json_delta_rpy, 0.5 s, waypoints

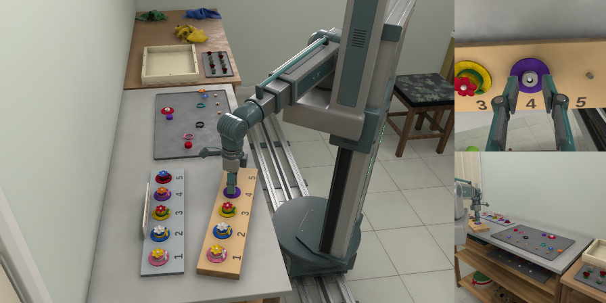R 195 529 60, 0 0 -100, 30 -95 0, 32. Base. Camera -261 1426 944, 38 -71 -59, -89 -46 0

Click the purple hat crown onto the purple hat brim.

{"arm": {"position": {"x": 84.9, "y": -57.1, "z": 34.7}, "rotation": {"roll": -0.3, "pitch": -0.2, "yaw": -4.5}, "grip": 0.44}, "base": {"forward": -0.1, "left": 0.2, "turn_left": 0.0}}
